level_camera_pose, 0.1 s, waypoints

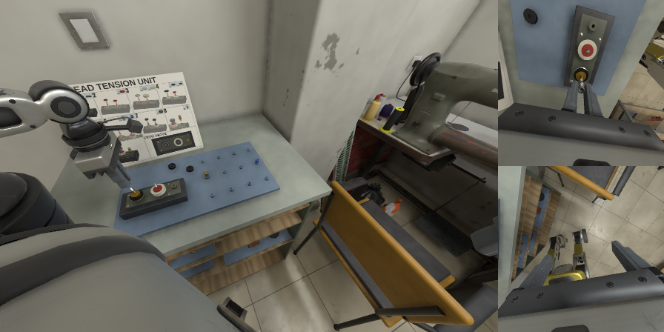R 287 165 33, 0 100 0, 87 0 -50, 110. L -326 333 281, 0 100 -1, 37 -1 -93, 12. Base. Head 30 45. Camera 460, 0 71 71, 100 0 0
R572541258500600500587500450110 L418583320500600499537499407012 B500500500 E500500

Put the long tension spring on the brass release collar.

L418583320500600500538500407008 E499500
